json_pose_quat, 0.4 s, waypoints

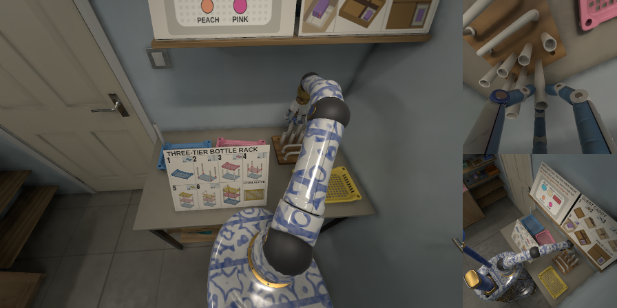R 650 -295 164, 18 -9 -98, 90 43 12, 17, tips 0 -17 147, 16 9 146, -13 7 147. Base. Camera 13 140 787, 59 -9 -80, -15 -99 0
{"arm": {"position": [0.650, -0.295, 0.164], "rotation": [0.099, 0.535, 0.839, 0.011], "gripper": 0.017, "thumb": [0.000, -0.017, 0.147], "index": [0.016, 0.009, 0.146], "middle": [-0.013, 0.007, 0.147]}, "base": [0.000, 0.000, 0.000]}

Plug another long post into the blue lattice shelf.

{"arm": {"position": [0.650, -0.295, 0.169], "gripper": 0.000, "thumb": [0.000, -0.007, 0.142], "index": [0.004, 0.002, 0.140], "middle": [-0.002, 0.001, 0.141]}}
